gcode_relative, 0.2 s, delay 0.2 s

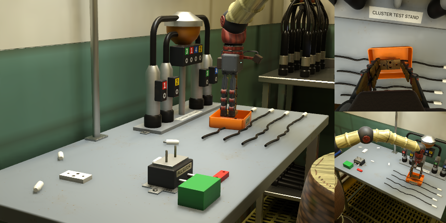R 594 -574 932, 0 0 -100, 18 -98 0, 63. Base. Camera -12 839 1259, 50 -84 -22, -86 -51 1

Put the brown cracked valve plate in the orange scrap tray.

G91 G1 X-1.0 Y0.7 Z-9.2 A0.0 B0.0 C0.0 S72.9
